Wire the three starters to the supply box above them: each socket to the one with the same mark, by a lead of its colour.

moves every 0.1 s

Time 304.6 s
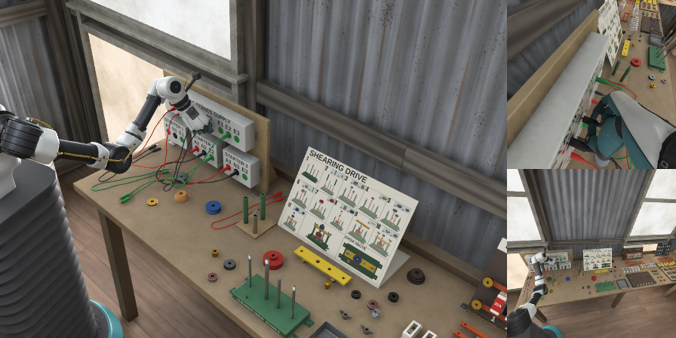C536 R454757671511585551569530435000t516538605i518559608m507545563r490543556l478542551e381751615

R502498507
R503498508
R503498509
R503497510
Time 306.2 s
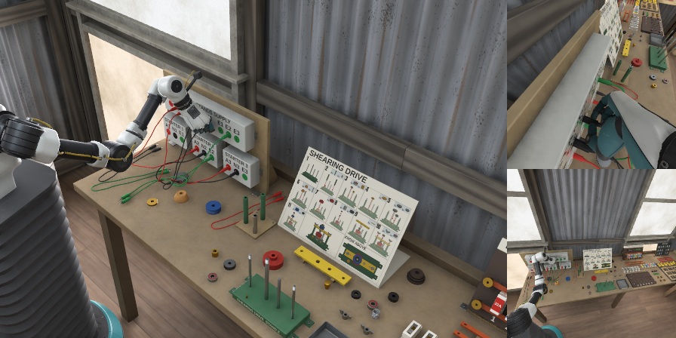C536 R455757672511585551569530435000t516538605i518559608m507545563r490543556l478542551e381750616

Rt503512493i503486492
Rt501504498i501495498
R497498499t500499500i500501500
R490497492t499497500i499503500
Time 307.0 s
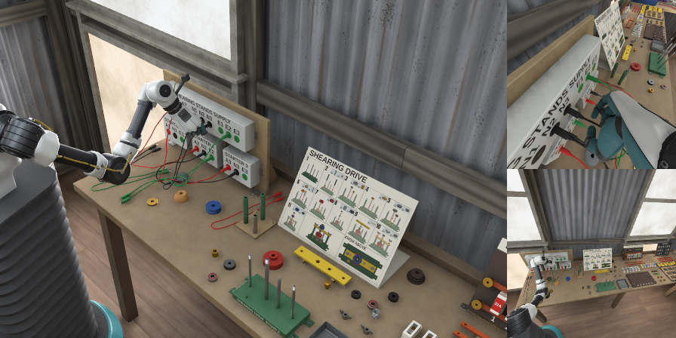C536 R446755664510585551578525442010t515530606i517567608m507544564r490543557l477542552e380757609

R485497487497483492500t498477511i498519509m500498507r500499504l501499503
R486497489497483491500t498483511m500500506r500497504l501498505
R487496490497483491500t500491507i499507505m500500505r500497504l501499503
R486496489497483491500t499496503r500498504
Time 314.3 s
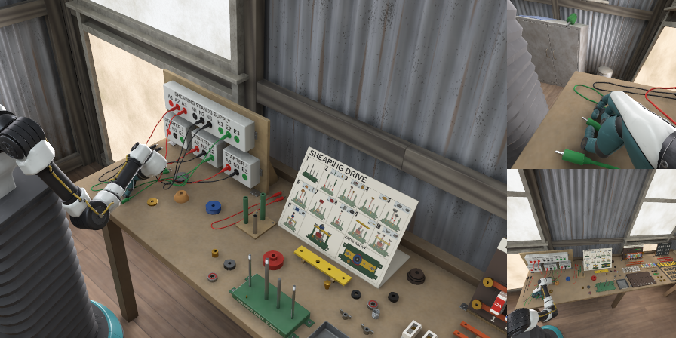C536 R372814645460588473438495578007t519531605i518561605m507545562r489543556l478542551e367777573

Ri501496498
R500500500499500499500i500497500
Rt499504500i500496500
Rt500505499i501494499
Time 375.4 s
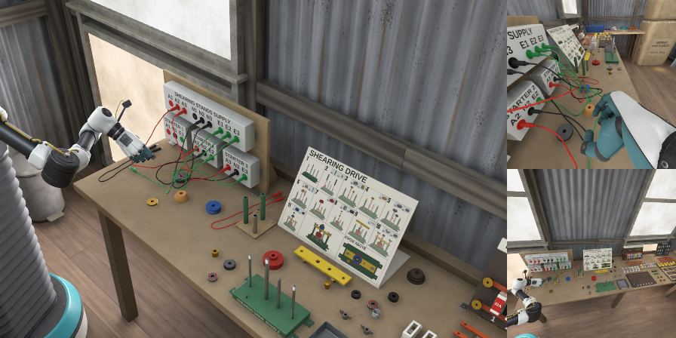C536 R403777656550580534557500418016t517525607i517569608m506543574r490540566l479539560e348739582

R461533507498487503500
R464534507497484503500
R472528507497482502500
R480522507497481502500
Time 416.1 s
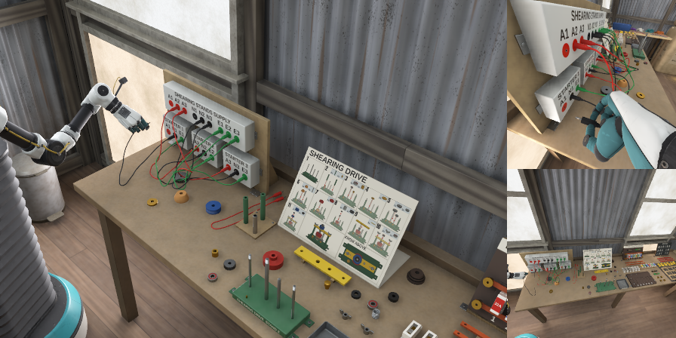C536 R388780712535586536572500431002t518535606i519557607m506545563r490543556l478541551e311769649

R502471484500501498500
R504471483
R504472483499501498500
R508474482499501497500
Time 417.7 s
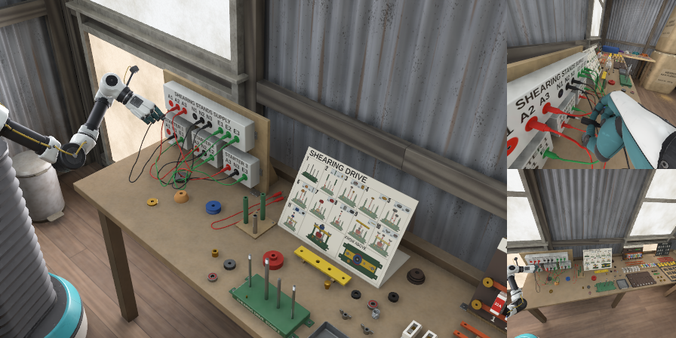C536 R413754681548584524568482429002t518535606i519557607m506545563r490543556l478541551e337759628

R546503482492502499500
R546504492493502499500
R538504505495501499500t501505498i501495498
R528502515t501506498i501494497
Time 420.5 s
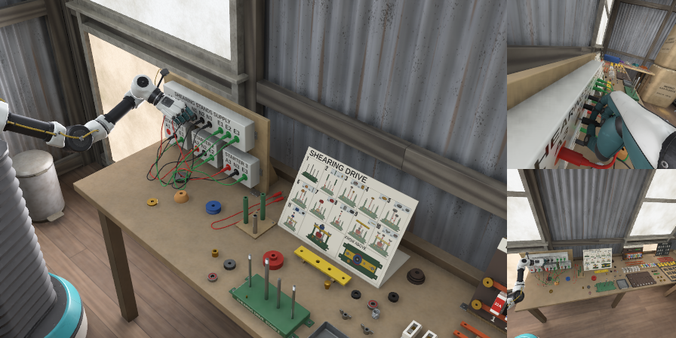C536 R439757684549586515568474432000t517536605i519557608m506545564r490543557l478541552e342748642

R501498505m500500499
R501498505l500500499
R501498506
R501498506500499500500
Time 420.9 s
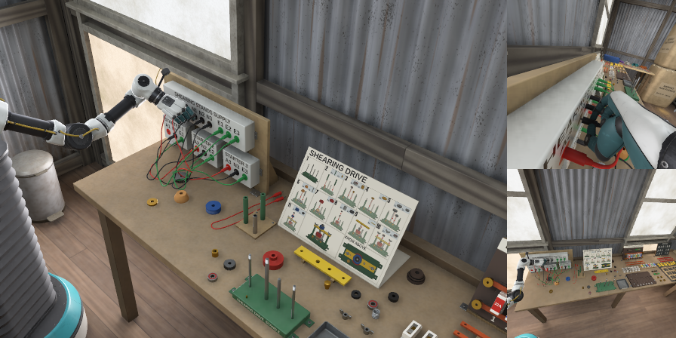C536 R440757685549586515568474432000t517536605i518558608m506545563r490543556l478541551e342747644

R502499507
R502499509
R502499510
R501499509
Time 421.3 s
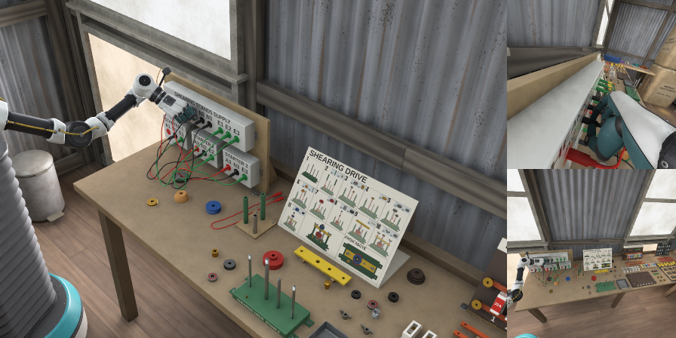C536 R441757686548586515568474432000t516537605i518558608m506545563r490543556l478541551e342746645

R501498509
hold
R501498509500499500500
hold
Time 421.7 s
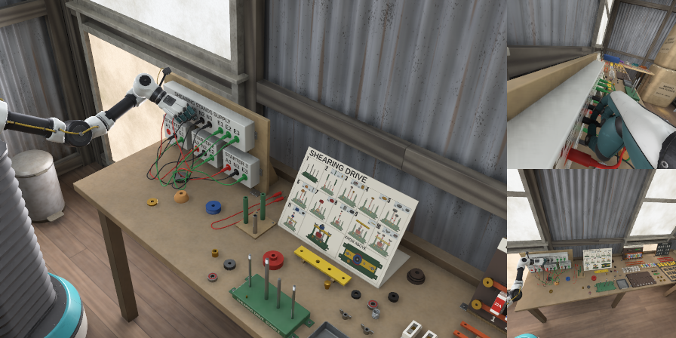C536 R441757686548586515568474431000t516537605i518558608m506545563r490543556l478541551e342746646

hold
R500498506
R499498504
R499498502
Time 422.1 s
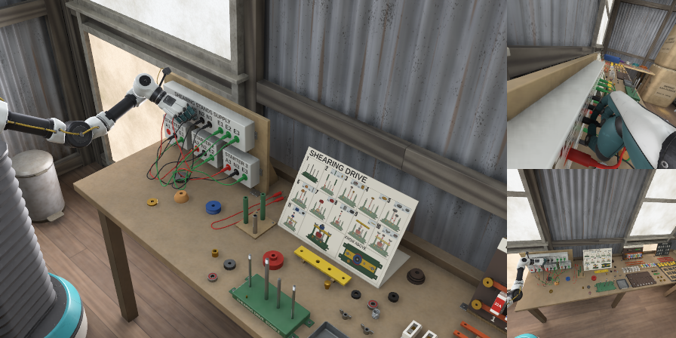C536 R441757686548586515568474432000t516537605i518558608m506545563r490543556l478541551e342746646

R498498500
R498498500
Rt504519488i505480487
Rt501507496i501492496
Rt500499500i500501500
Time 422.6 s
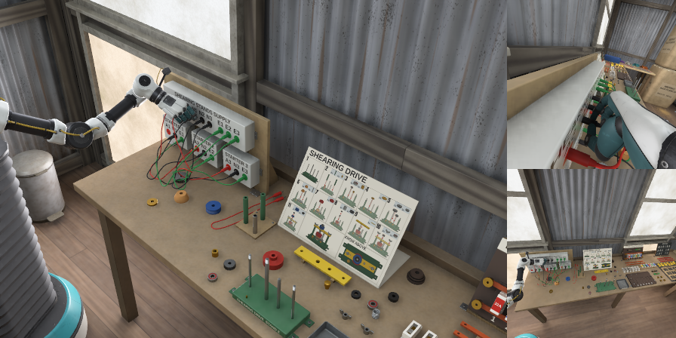C536 R441757686548586515568474432000t516537606i518558608m506545563r490543556l478541551e342747644

R495497497t500497500i500503500
R491497493t500495502i500505500
R489497489
R488496487t500498500
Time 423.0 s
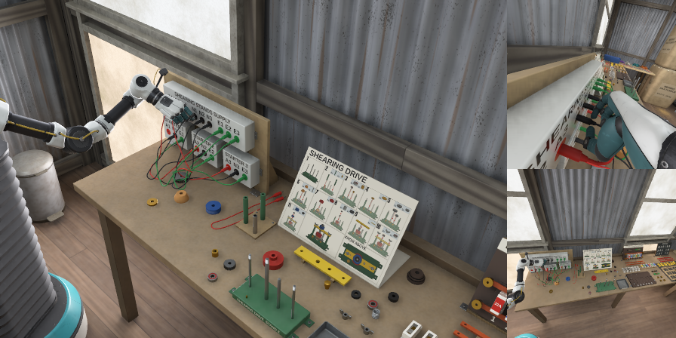C536 R438756683548586516569474432007t516532607i518563608m506545563r490543556l478541551e342749641

R488495487501500501500t500499499m500499503r500499502l501499502
R489495487t500494499i499505499m500499507r500499504l500499503
R489495486502499502500t499484503i497516501m500498507r500497505l501497504
R488496485504498502500t498479511i497521510m500500506r500499506l501499505
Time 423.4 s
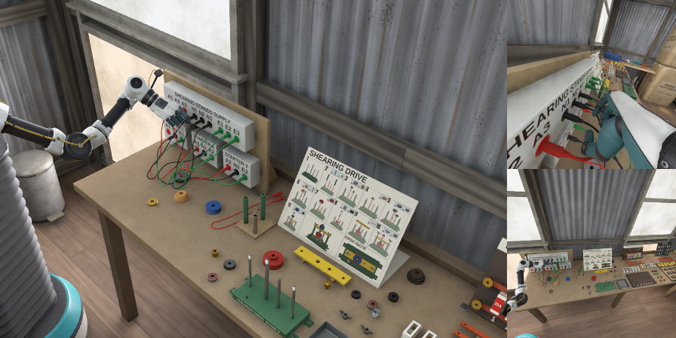C536 R434755678547587518570477432022t516521608i516574609m506543569r490540560l478539555e343752632

R489495484505497503500t497483510m500500505
R489495483505497504500m500501504r500500504l500501503
R490494483505497504500l500500502
R490495484506497504500t500499501r500500502
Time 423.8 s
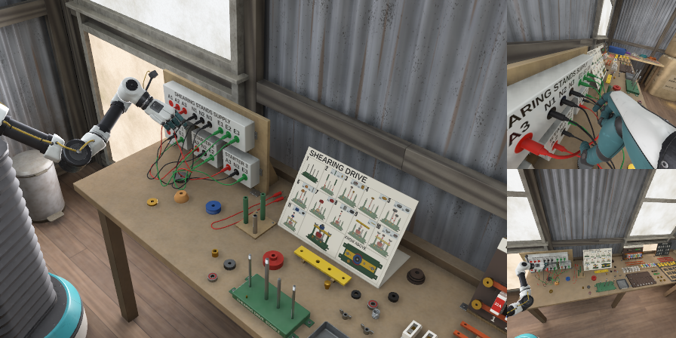C536 R430754672542587525573484434041t513508617i515586618m506544574r490540565l478540558e347750617

R491495484506497503500t502500500
R491496487504497503500t502500500l500500501
R493497493502498503500
hold
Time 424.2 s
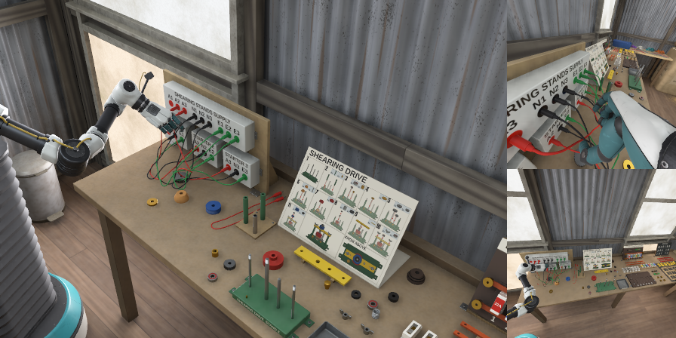C536 R427754667537587532576491436042t515508617i515586618m506544574r490540566l478539560e353739600

hold
R499498501
hold
hold
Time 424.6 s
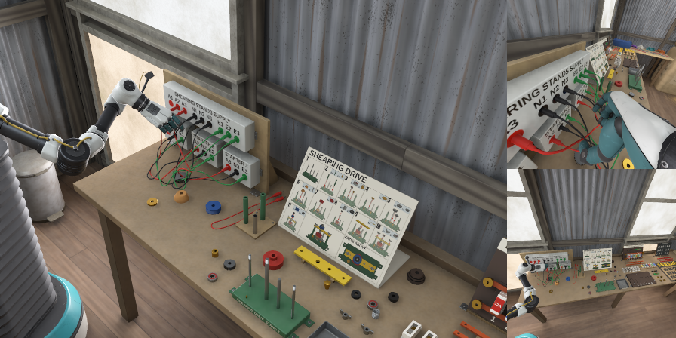C536 R427753668537587532576491436042t515508617i515586618m506544574r490540566l478539560e353739600

B501500496
B504499484
B508497466
B512495450
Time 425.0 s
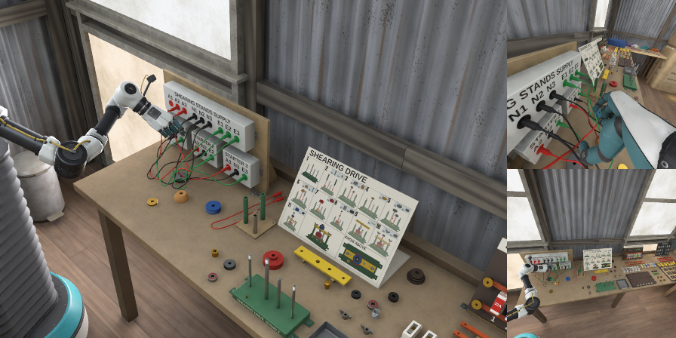C536 R430753657539587529572491431042t515508617i515586618m506544574r490540566l478539560e353739596

B515494438
B517493433
B517493433
B515494438
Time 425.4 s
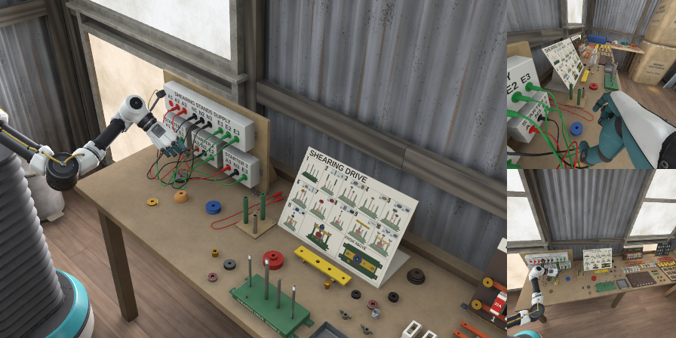C536 R439754625544587522557491418042t515508617i515586618m506544574r490540566l478539560e351739580

B512496450
B508497465
B504498483
hold
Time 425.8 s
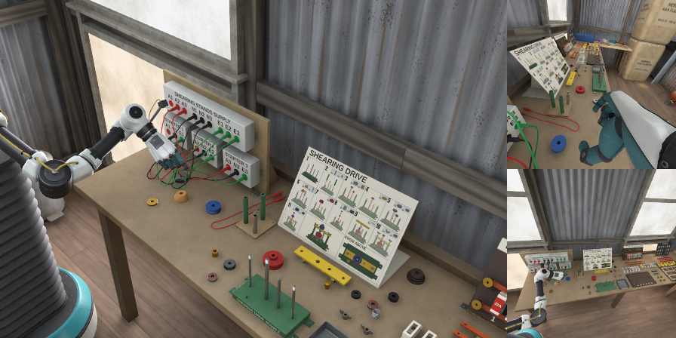C536 R440753610546587518550491414042t515508617i515586618m506544574r490540566l478539560e348739570

hold
R503508499501499501500 B500500500
R508520498503497502500
R514535496504495503500
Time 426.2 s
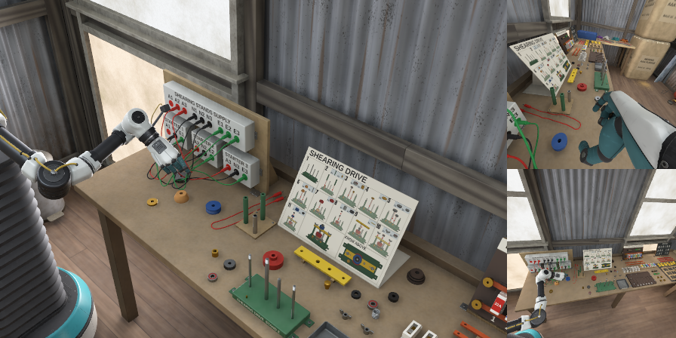C536 R441757609544588520552494415042t515508617i515586618m506544574r490540566l478539560e347739570

R518542494505494503500
R519548494505494504500
R519549494506494504500
R519549495506494504500
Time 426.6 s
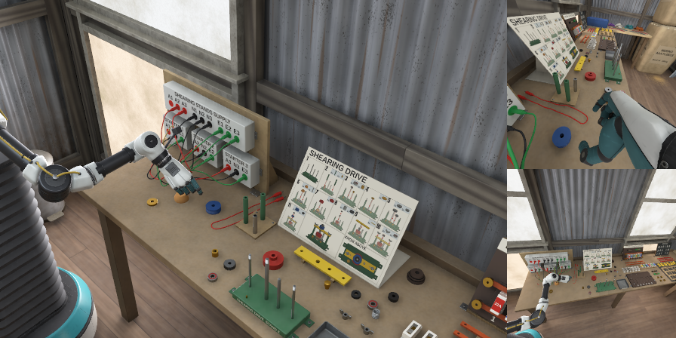C536 R450779607536588531560504420042t515508617i515586618m506544574r490540566l478539560e345745573

R519548494506494503500
R519548495506494503500
R518545495505494503500
R514534496504495503500
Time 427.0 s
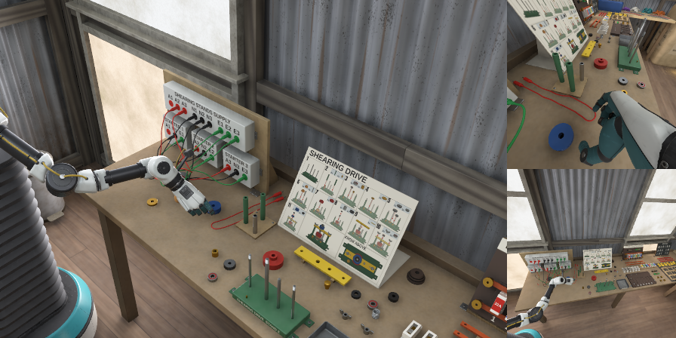C536 R457796605529587540565513425042t515508617i515586618m506544574r490540566l478539560e346750585

R509523498502497502500
R503511499
hold
R498497500500500499500
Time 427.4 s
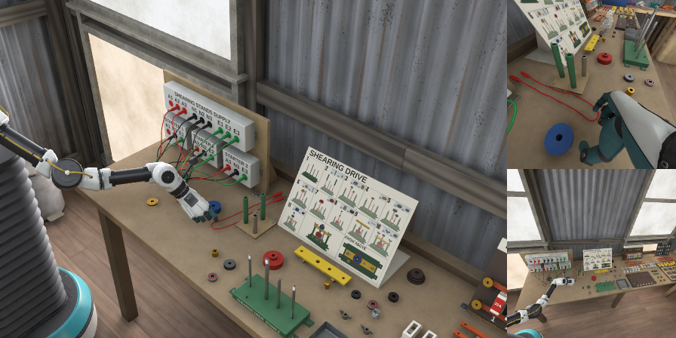C536 R460803605526587542567515427042t515508617i515586618m506544574r490540566l478539560e348750592

hold
hold
hold
R500505502
R502513504
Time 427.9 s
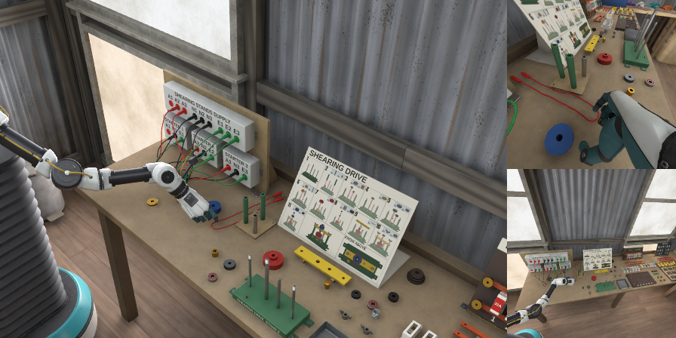C536 R460803605527586543567515427042t515508617i515586618m506544574r490540566l478539560e349750592

R502517505
R501515504
R497508500500501500500
R493502497500502500500
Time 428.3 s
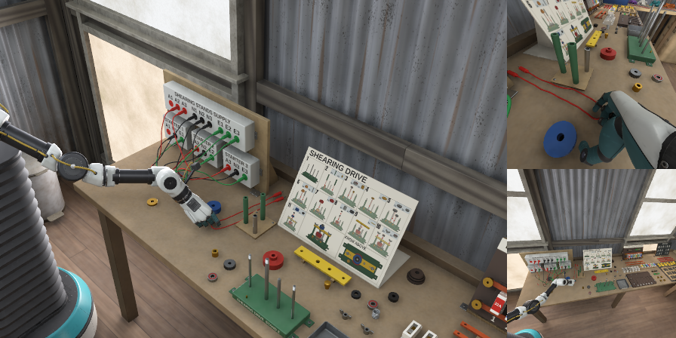C536 R461810606527586543567515427041t515508617i515585618m506544574r490540566l478539560e351749600

R485500493500506500500
R478500489500510500500
R470499485500514501500
R465499482501516501500
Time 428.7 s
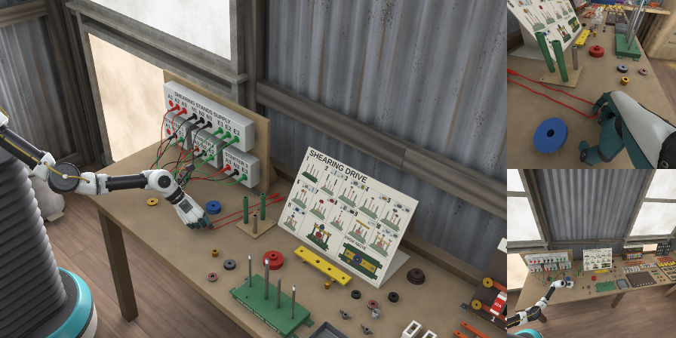C536 R455810602532586539558515420041t515508617i516585618m506544574r490540566l478539560e344755589

R462499482501518500500
R462499482500518500500i499501500
R462499484500519501500
R462499485500518501500
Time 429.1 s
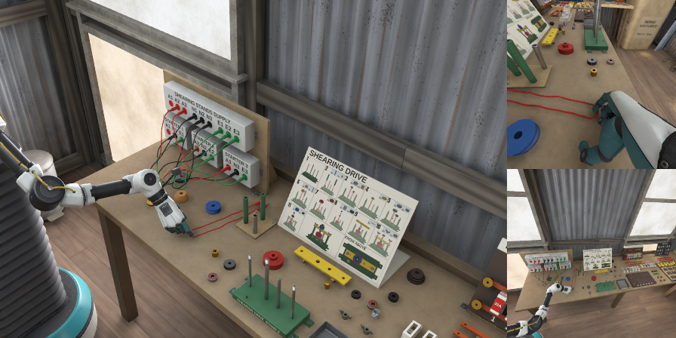C536 R441810595541586530536515408041t515508617i515585618m506544574r490540566l478539560e336755573

R461499490501516501500i499501501
R459499494500514501500
R459500500500511501500
R459500504500509500500
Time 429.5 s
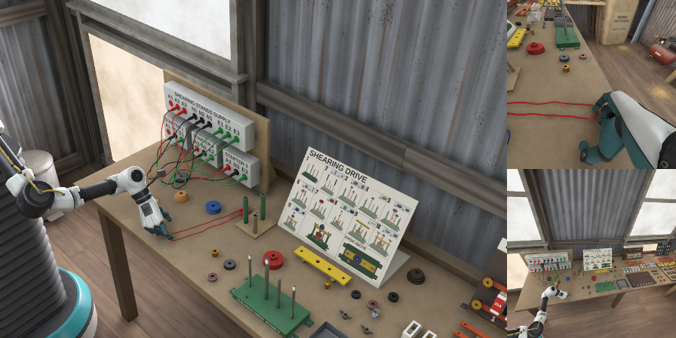C536 R425810592546586521517515403042t515508617i515586619m506544574r490540566l478539560e331753563

R460500509i498501500
R461500514501502501500
R463500518
R465500521501498501500i499500499
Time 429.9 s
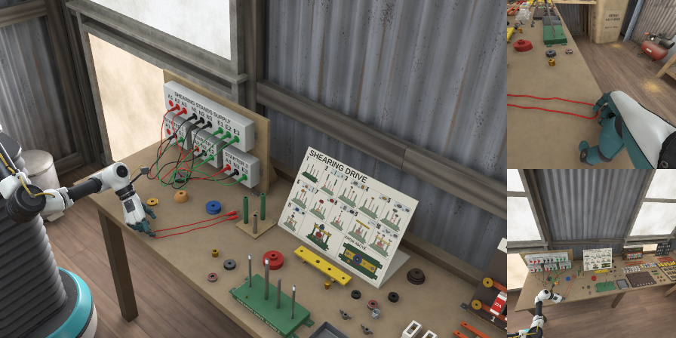C536 R412810595547586519513515402042t515508617i514586619m506544574r490540566l478539560e326753558

R466501523500495501500
R467500524500493501500i500499499
R468500525500492501500i500499500
R468500526501490500500
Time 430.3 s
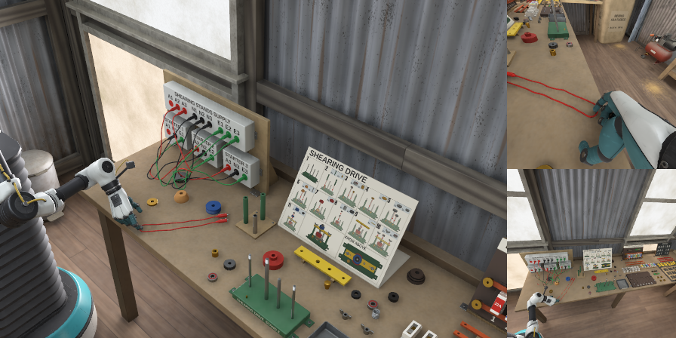C536 R398810605545586523521515403042t515508617i514586618m506544574r490540566l478539560e317760559

R469499526501489500500
R469499525500488500500
R470500523500485500500i500499501
R470500522500483500500
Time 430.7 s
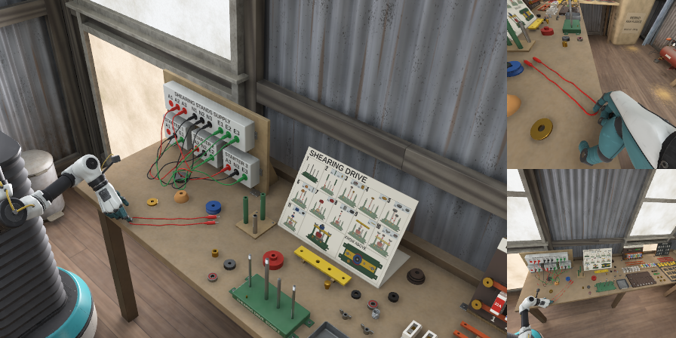C536 R385810615540586530537515408042t515508617i515586618m506544574r490540566l478539560e305767562

R471500520500481501500
R472500519501480501500i500499500
R474500517501480501500
R476500516501480500500
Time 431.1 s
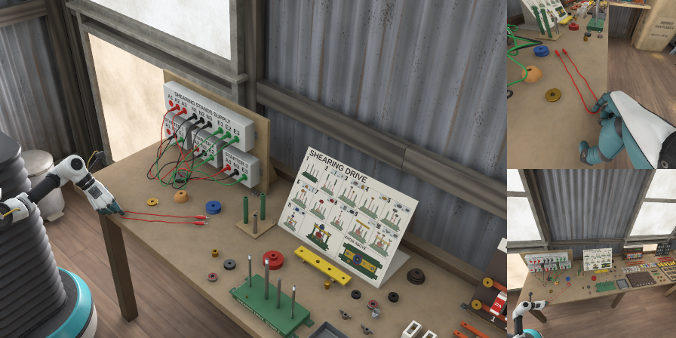C536 R374810622531586540560515422042t515508617i515585618m506544574r490540566l478539560e294769560

R480500514500484500500
R485499511500488500500
R492499507
hold
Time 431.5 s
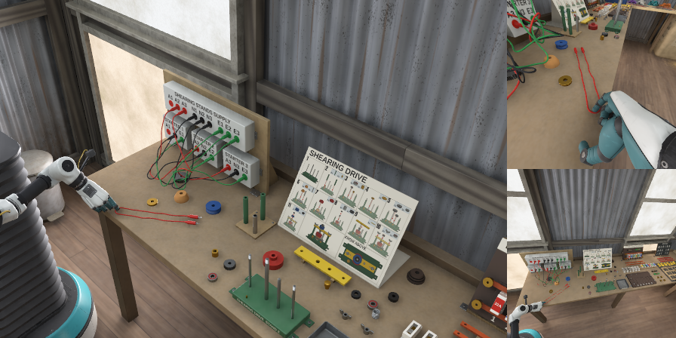C536 R368810626523586545573515433041t515508617i515585618m506544574r490540566l478539560e288768559

hold
hold
hold
Ri500501500
R500501503
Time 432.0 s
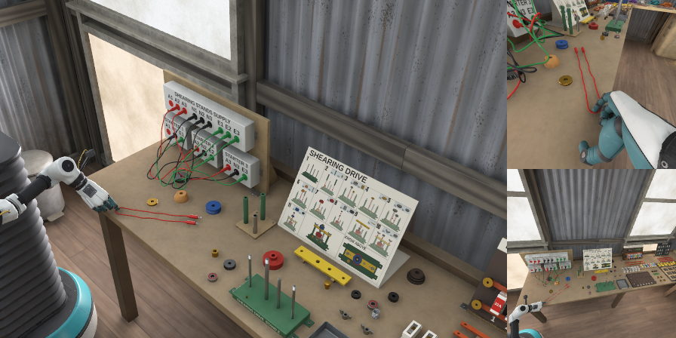C536 R368810626523586545573515433041t515508617i515585618m506544574r490540566l478539560e288768558

R501501503
hold
hold
R504490501
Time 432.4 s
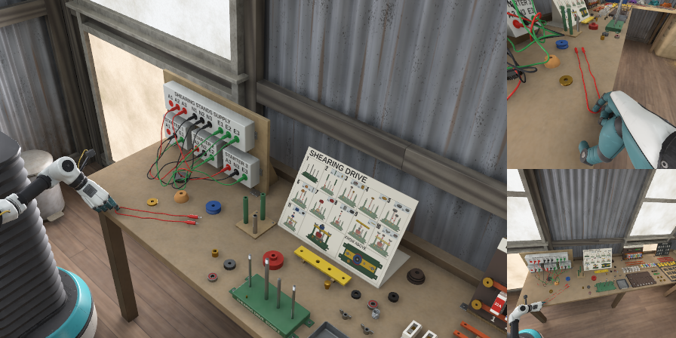C536 R368810627524586545573515433041t515508617i515585618m506544574r490540566l478539560e288769559

R509480500500502500500
R518478497499507499500
R526484493497512499500
R532490491496516498500
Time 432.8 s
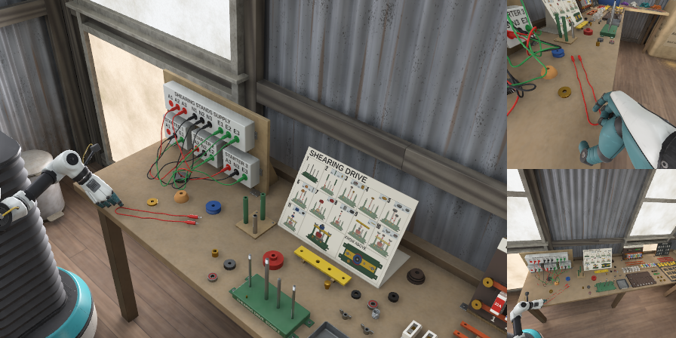C536 R375803625528587541567513427042t515508617i515586618m506544574r490540566l478539560e299766557

R534494490496519497500
R535496489496520497500
R538496487495520497500
R542497484494519497500
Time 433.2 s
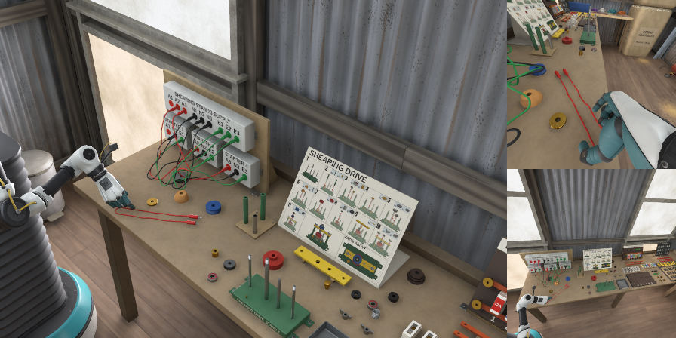C536 R390802619540587527545507411042t515508617i515586618m506544574r490540566l478539560e309769567

R544498482494518498500
R539499482495515498500
R532500485496512499500
R527500487497510499500
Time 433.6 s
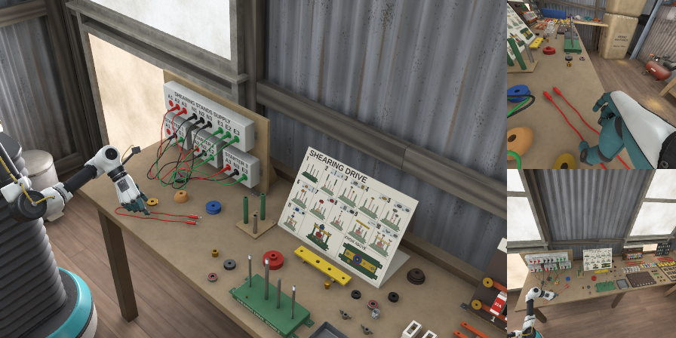C536 R406802611546588512525500403042t515508617i515586618m506544574r490540566l478539560e319769575

R527499487497510499500
R533501484496511498500
R541502480495511498500
R543504479495510499500
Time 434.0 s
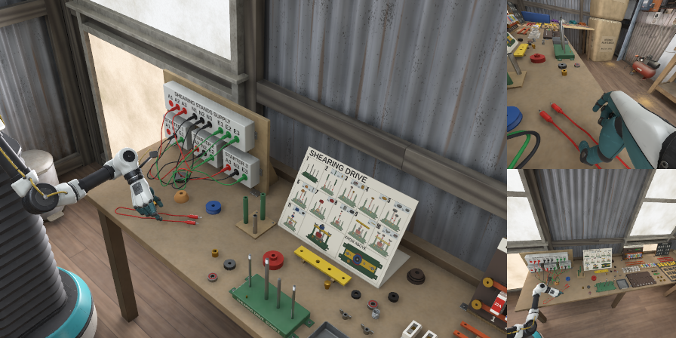C536 R418803605549587502512495401042t515508617i515586618m506544574r490540566l478539560e328767584

R541503479496509499500
R533503482497507500500
R524501487497504500500
R512500493498502499500
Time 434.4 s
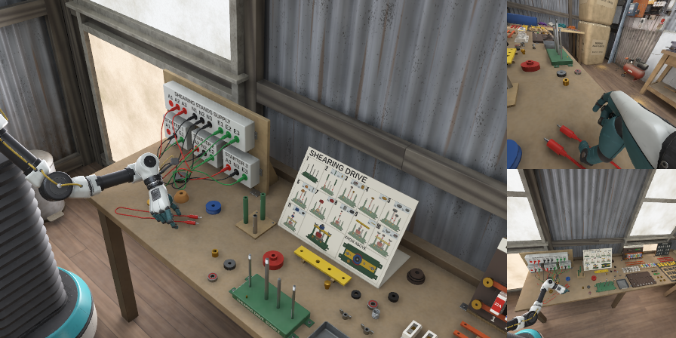C536 R433805597548587492501490400042t515508617i515586618m506544574r490540566l478539560e337764594

hold
hold
hold
hold
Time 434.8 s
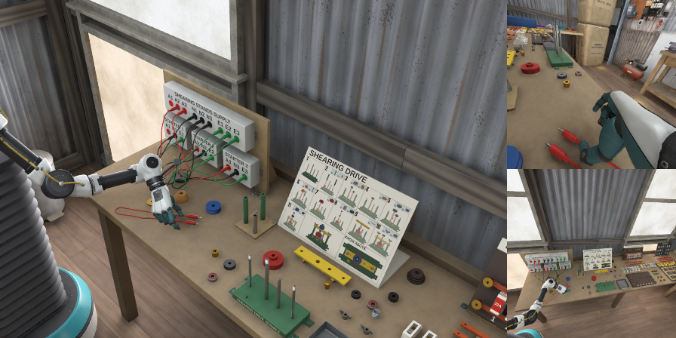C536 R436805595549587490499489401042t515508617i515586618m506544574r490540566l478539560e337763596

hold
R499498499
R499497499
hold
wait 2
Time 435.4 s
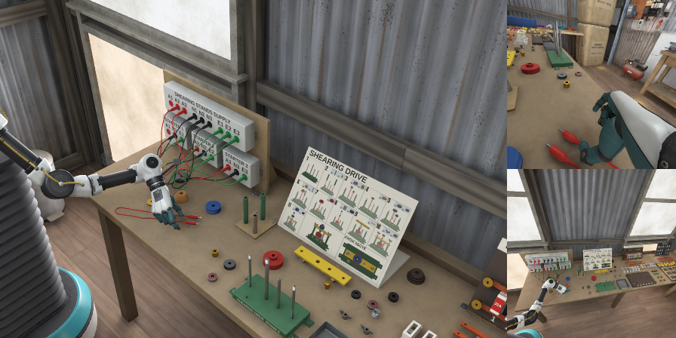C536 R436805595549587490500489401042t515508617i515586618m506544574r490540566l478539560e337763595

R507500500
R515503499501500501500
R517506500
R513507500
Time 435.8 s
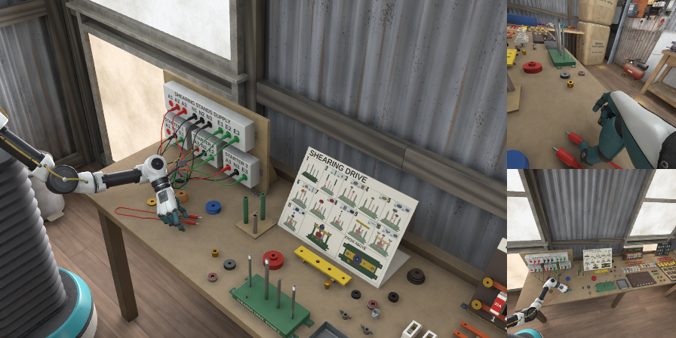C536 R440806595548587491500490401042t515508617i515586618m506544574r490540566l478539560e340761600

R507508500
R504507499t500502497i500497496
R501506498499500499500t500503500i500497500l501500500
R500504497t500507500i501493500m500500498r500500498l501500498
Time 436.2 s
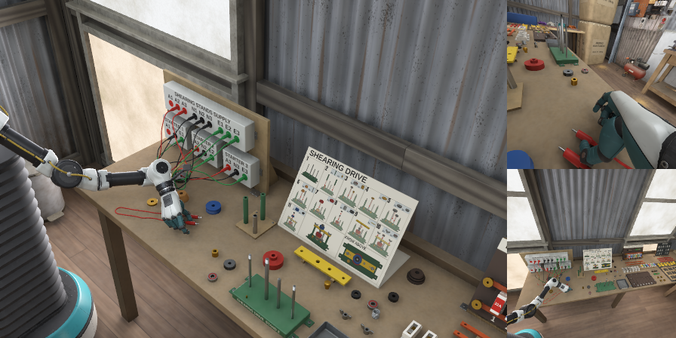C536 R443810594548587491500489401039t515510616i515583616m506544574r490540566l478539560e342759605

R499503497t500511499i501490499m500500497r500500497
R499504497499500500500t500510498i501490497m500500497l501500497
R499504497498501500500t499509497i501492497m500500497r500500497
R498503498t499503499i500498499m500500497r500500497l501500497
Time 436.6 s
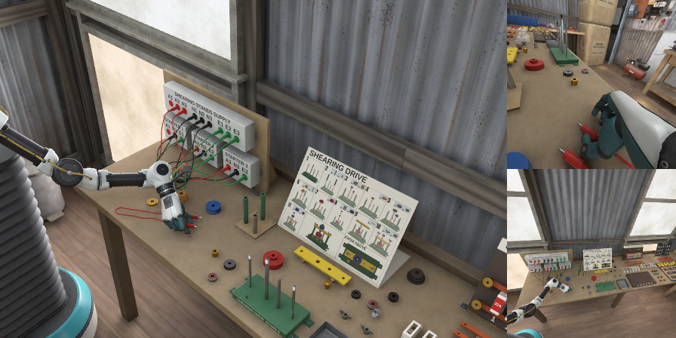C536 R444811594549587490500489401025t517519614i516573615m506544571r490540563l479539557e343759607

R498502499498500501500t499503499i500498499m500500497r500500497
R497501501t498500499i500501499m500500497r500500497l500500498
R497501502498500500500t498502499i500499498m500500497r500500497l500500498
R497500502497500500500t498500499i500501498m500500497l500500498
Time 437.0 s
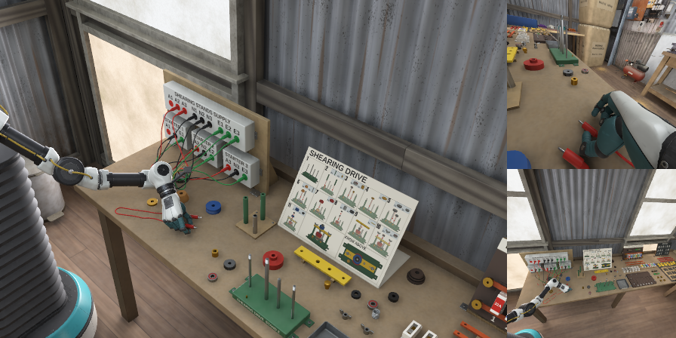C536 R444812594548587488499487401020t518523612i516571613m506544567r490540559l479539554e343759608

R497500502497500500500t498501499i500499498m500500497r500501498l500501498
R496500502497500500500t498504493i501496493m500500497r499501498l500501498
R496500502t499500495i501496496m500500509r499500508l500499507
R497500502500500500500t500504497i501496498
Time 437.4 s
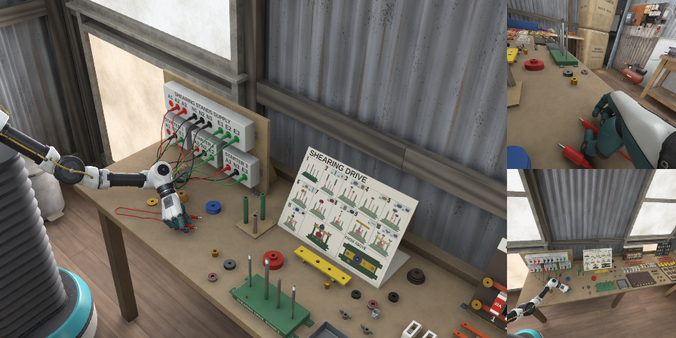C536 R443813595548586485499483401014t517526606i517567607m506543565r490540559l479540553e343759610

R498500502505500500500t500500499i500497500r500500507
R498501502509500500500t500503499i501495498m500501500r500501500l500501500
R498502500511500500500t500506498i501492497m500500497r500500497l501500497
R498503500511500500500t501508497i502491496m500500497r500500497l501501497
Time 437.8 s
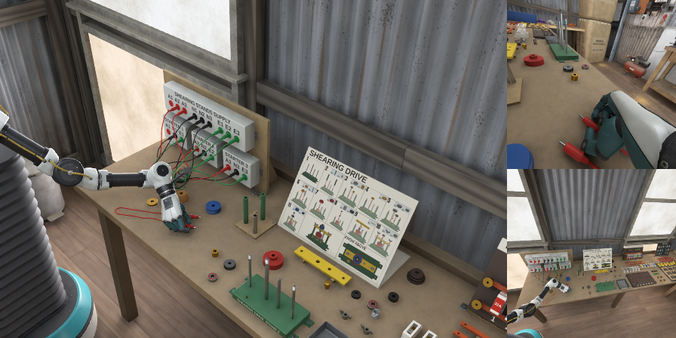C536 R443814596548587494499493400009t518529605i518562606m506544571r490541564l479539558e342759606

R498502500508500500500t500508498i501492498m500500497r500500497l501501497
Rt500504499i500496499m500500497r500500497
Rt500500501i500499501m500500497l500500498
Rt500501501i500498500m500500497r500501497l500500498
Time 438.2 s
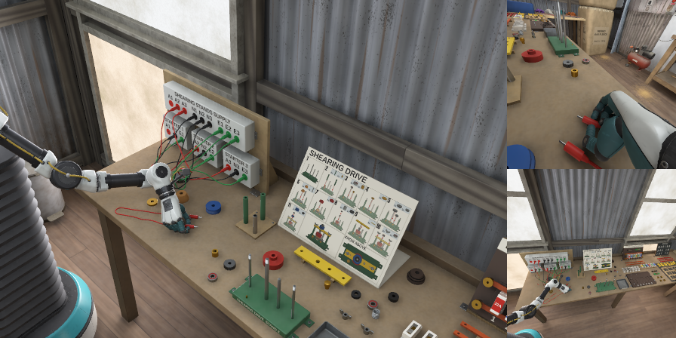C536 R443815596548588500499501400002t518534604i519558605m506544568r490540560l479540555e342760604

Rt500504499i501495498m500500497l500500498
Rt500505498i501494498m500500497r500501497l500501498
Rt500507498i501491497r500501498l500501498
Rm500501498
